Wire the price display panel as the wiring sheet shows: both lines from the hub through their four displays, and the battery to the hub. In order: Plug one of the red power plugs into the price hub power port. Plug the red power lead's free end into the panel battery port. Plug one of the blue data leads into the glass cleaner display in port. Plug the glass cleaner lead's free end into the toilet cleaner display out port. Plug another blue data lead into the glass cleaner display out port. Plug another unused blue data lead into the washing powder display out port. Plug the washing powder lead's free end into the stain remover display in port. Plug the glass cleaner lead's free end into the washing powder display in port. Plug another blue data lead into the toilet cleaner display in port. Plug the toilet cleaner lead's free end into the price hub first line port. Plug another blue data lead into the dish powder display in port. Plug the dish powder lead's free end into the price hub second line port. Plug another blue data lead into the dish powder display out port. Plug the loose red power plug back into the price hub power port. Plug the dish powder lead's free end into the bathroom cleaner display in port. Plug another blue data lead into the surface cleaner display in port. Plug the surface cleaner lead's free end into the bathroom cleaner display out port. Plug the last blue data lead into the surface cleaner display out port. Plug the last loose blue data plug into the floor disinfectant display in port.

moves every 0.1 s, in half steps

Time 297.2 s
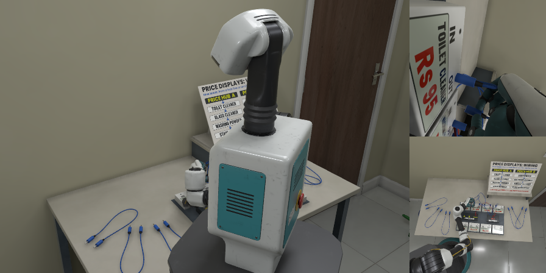C525 R506706599565547560433498574001t517535606i518556608m506545562r490543555l478542551e556672507

R500504497
R498506499
R498506499
hold
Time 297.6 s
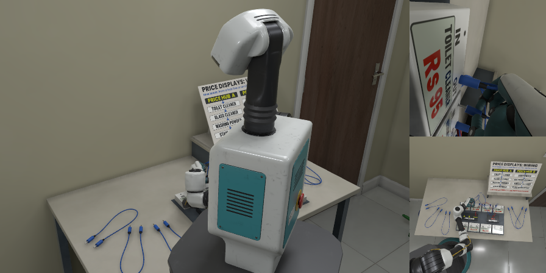C525 R506708599564548560433497574001t517535606i518556608m506545562r490543555l478542551e555672506

R500502497
Rt501507497i501493496
Rt502508496i502491495
Rt502509495
Rt502513493i503487492m500500501r500500501l500500501
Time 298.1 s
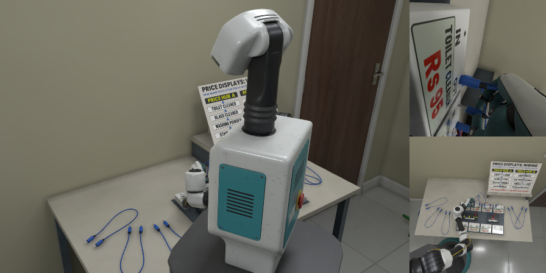C525 R506708599564548560433497574001t517535606i519556608m506545562r490543555l478542551e555672506

Rt503521487i504480485
Rt505526482i506476480
R500506497
R500508497
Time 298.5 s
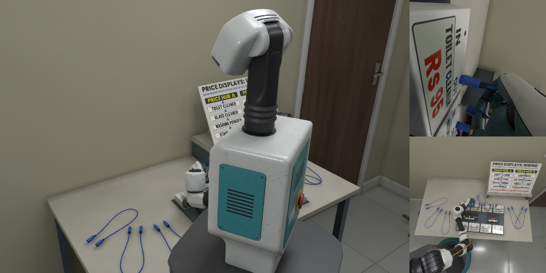C525 R506708599564548560433497574000t517536606i519556608m506545563r490543557l478542551e555672506

Rl501500499
R498508499r499500499
hold
hold
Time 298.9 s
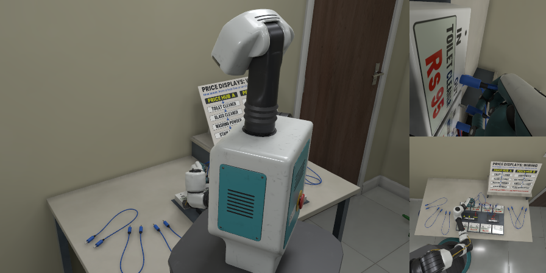C525 R506708599564548560433497574000t517536606i518556608m506545563r490543556l478542551e555672506

R500506497
R500494497t504522485i505478483m500500499
R500482497t503519488i504481486
R498482499t503517490i504483489
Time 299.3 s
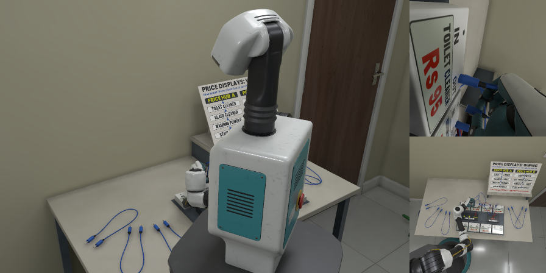C525 R506707599564549560433498574000t517536606i519556608m506545563r489543556l478542551e556672507

Rt502514492i503486491r500501499
Rt501509495i502490494m500501499l500501499
Rt501507497i502492496
Rt501507497
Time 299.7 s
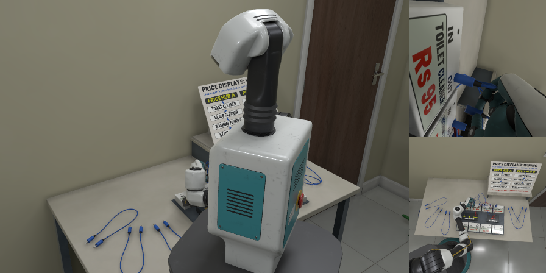C525 R506706599564548560433498574001t517535606i519556608m506546562r490543555l478543550e556672507

R498496499t501507497m500499501l500499501
Ri500493496
R497498495r500500501
R495500491501500498500
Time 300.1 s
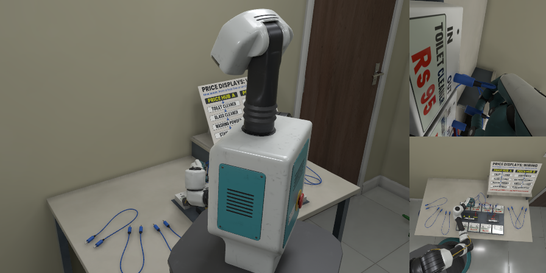C525 R506706599564548560433498574001t517535607i519556609m506545562r490543555l477542551e556672507

R495504491t501507497
R497506495
R498506496
R500506497
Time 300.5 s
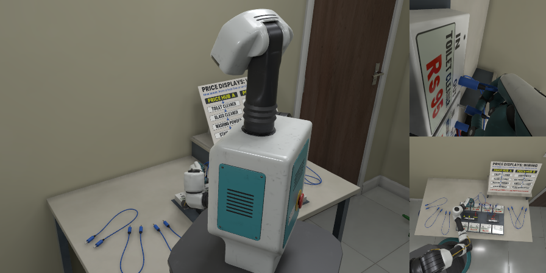C525 R505707597565547560433498574001t517535607i518556609m506545562r490543556l478542551e555673505

R500504497
hold
Ri502492496l501500500
Rt502509496i502491495
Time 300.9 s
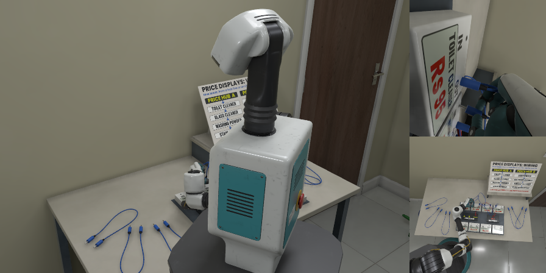C525 R505708597564547560433497574001t517535606i519556609m506545562r490543556l478542551e555673505

Rt502510495i502490494
R501502498t502512494i502488493
R501498498t502513493i502487492
R501488498
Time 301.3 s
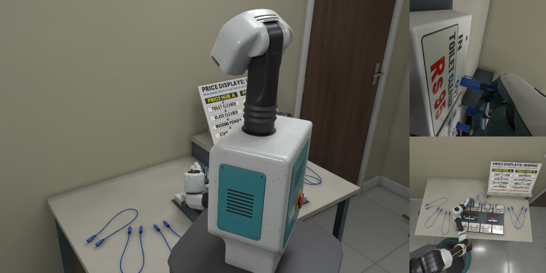C525 R505708597564548560433498574000t517535606i518556609m506545562r490543556l478542551e555673505

R500482497t502512494i502488493
R498486499t502508496i502491495r500500499
Rt501506497i500493496
hold
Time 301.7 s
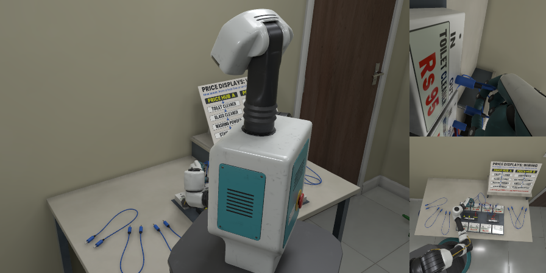C525 R506706597564548560433498574001t517535607i520556609m506545562r490543556l478542551e555673506

hold
hold
hold
R497498500
R496502505
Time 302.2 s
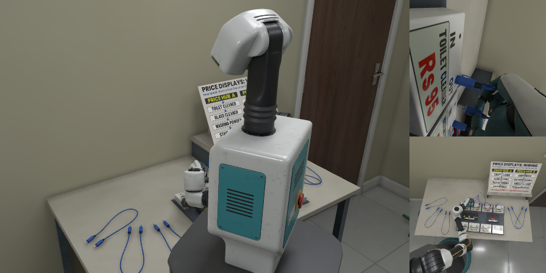C525 R506706598565547560433498574001t517535607i519556609m506545562r490543555l478542551e555673506

R496504505
R497504500500500503500
R498506499
R500506497500500500500
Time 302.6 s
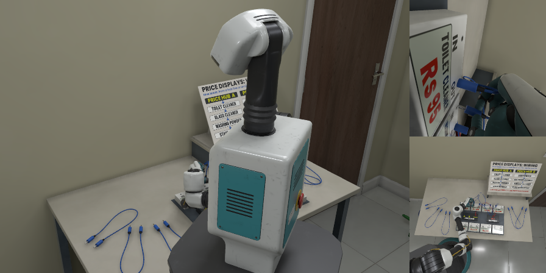C525 R505707598564548560433497574001t517535607i519556609m506545562r490543555l478542551e554673506

hold
Rt502508497i501492496
Rt502509496i501491495
Rt502510495i501490494
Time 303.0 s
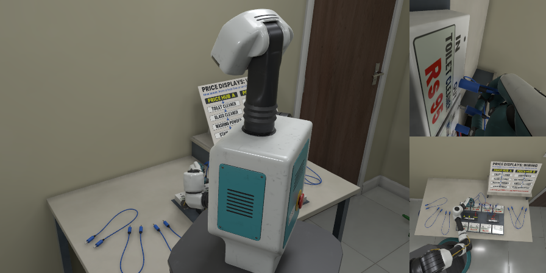C525 R505708598564548560433497574001t517535607i519556609m506545562r490543555l478542551e554673506

Rt502512494i502489493
Rt503519489i504483488m500500501r500499501l500500501
Rt505526482i506476481
R498502499t505527481i506476480
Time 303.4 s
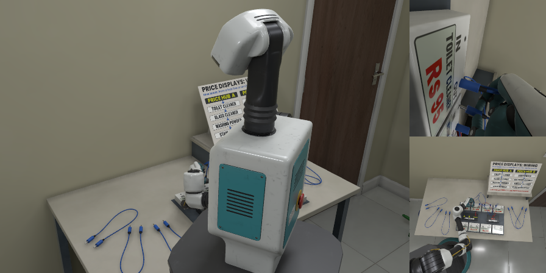C525 R505708598564548560433497574000t517535606i519556609m506545563r490543556l478542551e554673506

R498506499r500501500
R498508499l501500500
Ri506475479m500500499
hold
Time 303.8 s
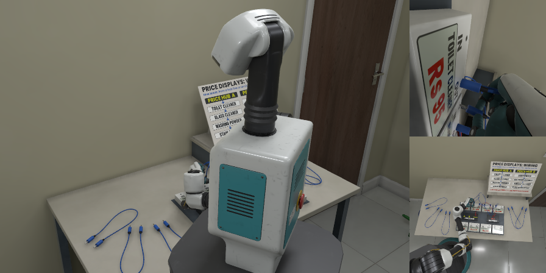C525 R505708598564548560433497574000t516536606i519556609m506545563r490543557l478542551e554673506

hold
R498492496t505523484i505477482r500500499l500500499
R498480496t504520487i504480485
R498480499t504519489i504482487
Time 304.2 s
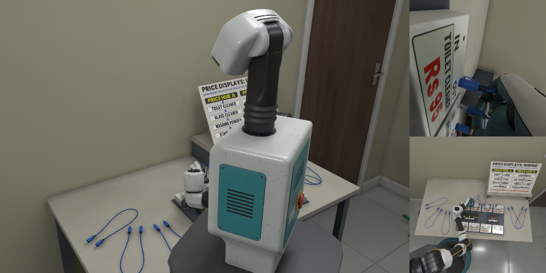C525 R505707598564548560433497574000t517536606i519556609m506545562r490543556l478542551e554673506

Rt503515492i503485491
Rt502510495i502489494m500501499r500501499l500501499
Rt501508496i502492495
Rt501508496
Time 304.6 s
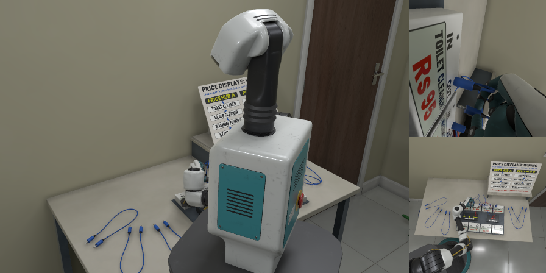C525 R505706598564548560433497574000t517535607i520556609m506546562r490544555l478542550e555673506

Ri499492495m500500501l501500501
Ri500492496r500499501
Rt501507497
hold
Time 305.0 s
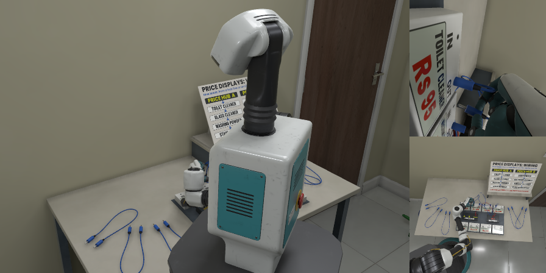C525 R505706598564548560433497574001t517535607i518556609m506546562r490543556l478542551e555673506

Rl500499500
R504498498502500501500
R506500499503500502500
R506500499i502493496
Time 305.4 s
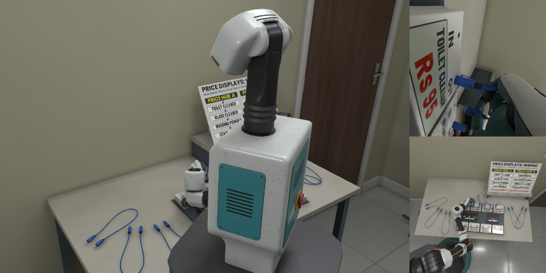C525 R506706598564548560433496574001t517535607i518556609m506546562r490543556l478542551e555672506

R504502498502500501500
R501504498
R498506499
R498506499
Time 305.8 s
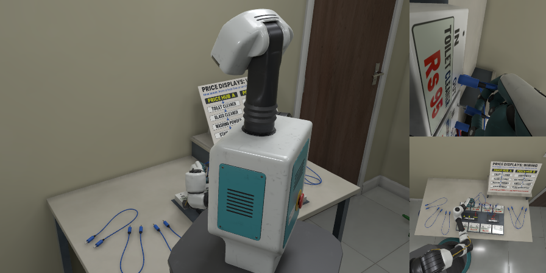C525 R506707599563548561433495574001t517535607i520556609m506546563r490543556l478542551e556673506

R500506497
hold
Rm500499500
Rt502509496i501491495
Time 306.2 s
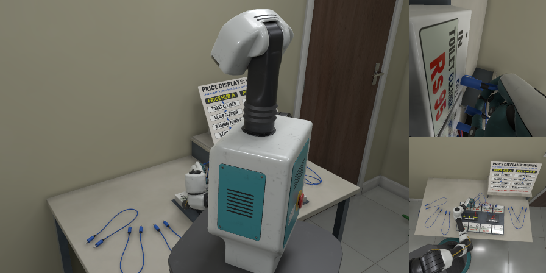C525 R506708598563548561433495574001t517535607i520556609m506546563r490543556l478542551e555673506

Rt502510495i501490494
Rt502512494i501488493
R495500493t503519489i502482487m500500501r499500501l501500501
R489498489499500502500t505526481i505476479
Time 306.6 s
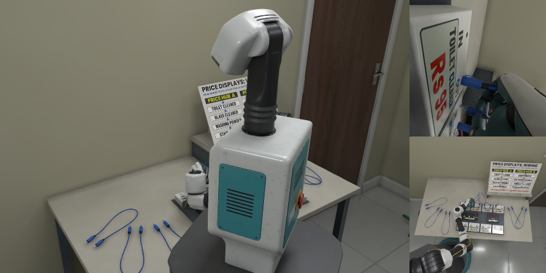C525 R506708598563548561433495574000t516535607i518556609m506545563r490543556l478542551e555673506

R487500487498498503500t505528480i506475478
R492504491499498504500r500500499
R495508493501500506500
R495512493503500505500i506474478m500500499l500500499
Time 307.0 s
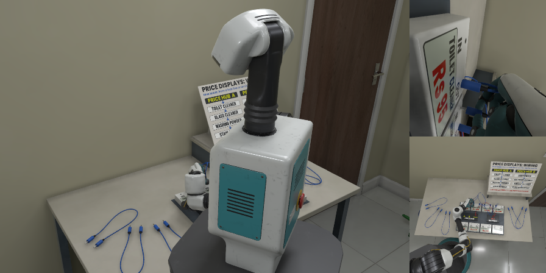C525 R505709597562550561433493574000t515536607i518556609m506545563r490543556l478542551e555673505

R496516492
R498520493
R498520493i507473477
R498524493
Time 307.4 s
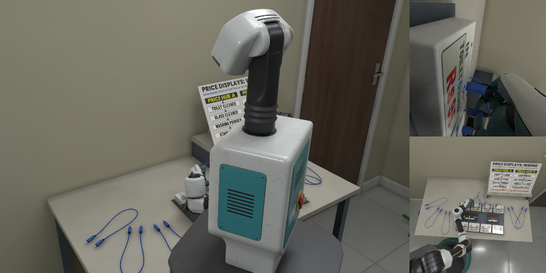C525 R505710597561549562433491573000t513537607i518556610m506545563r490543556l478542551e555674504

R499522494
hold
R500510497
R498504499
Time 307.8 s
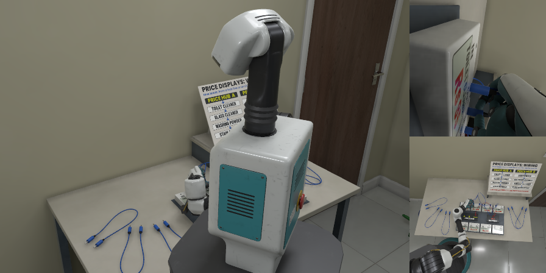C525 R504712597561549562433490573000t513537607i518556610m506545562r490543556l478542551e554674504

R498500499
R497496500
hold
R497496500
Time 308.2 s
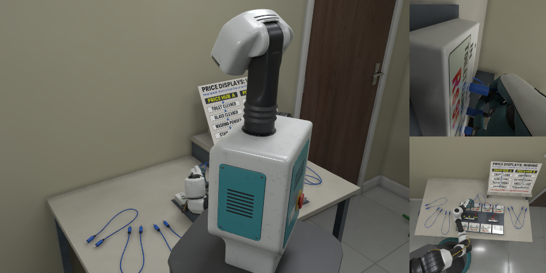C525 R505711597561550562433491574000t513536607i518556610m506545562r490543556l478542551e555674504

hold
hold
R498496499
hold
Rt507520486i505480484m500500503r500499502l500499501
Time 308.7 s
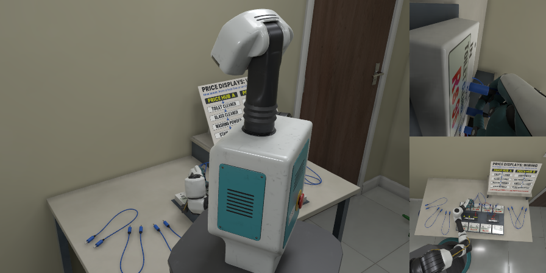C525 R505711597561550562433492573000t514536607i518556610m506545562r490543556l478542551e555674504

Rt505506495i502495494m500499506r500499504l501499503
Rt504495501i500507498m500499510r500497507l501498507
Rt503493499i499508498r500498507l501499505
Rt501493500i498509499m500500506r500499505
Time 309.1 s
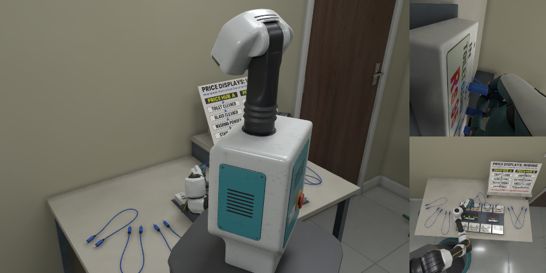C525 R505711597561550562433491574002t517534607i519559607m506543571r490540562l479539556e555674504

Ri499504500m500500502l500500502
Rt500499500i500500501m500500501r500500502
R500496497t500501500l500500502
R493492492i500499500
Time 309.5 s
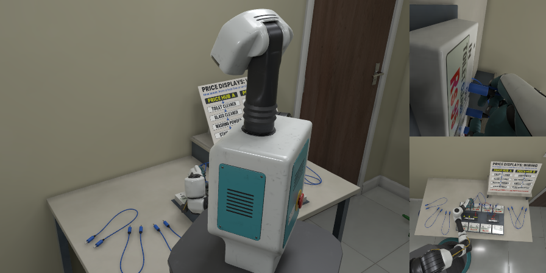C525 R504711597561550562433491574010t518529606i518565608m506544574r490540566l478539559e555674504

R488486486
R479478478
R476470476
R476460479496498502500
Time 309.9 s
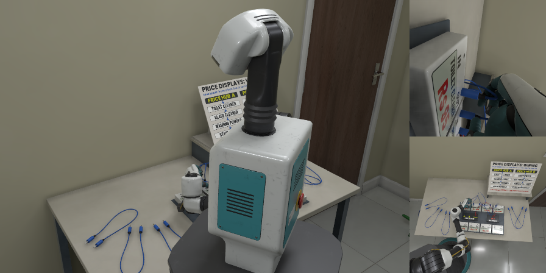C525 R501707593561550562433491573009t518530606i518564608m506544574r490540566l478539559e553675502

R481452485491494505500
R483452489482488506500
R483456489477482507500
R477464487475476506500
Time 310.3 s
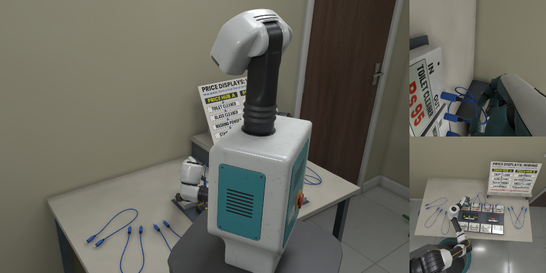C525 R497699591553560560427497568009t518530606i518564608m506544574r490540566l478539559e556673505

R474472482476474504500
R471478475478472503500
R469482471478472503500
R469486468479470501500
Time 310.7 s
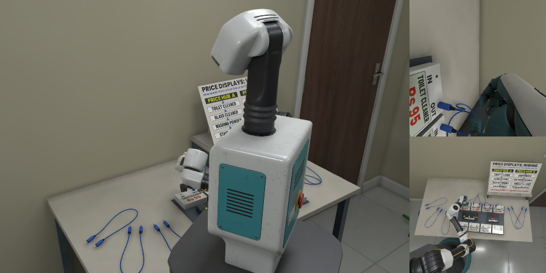C525 R492695587542569559416504555009t518530606i518564608m506544574r490540566l478539559e561670509

R470488466480470502500
R471488462482468501500
R472490458482468501500
R472492455483468502500
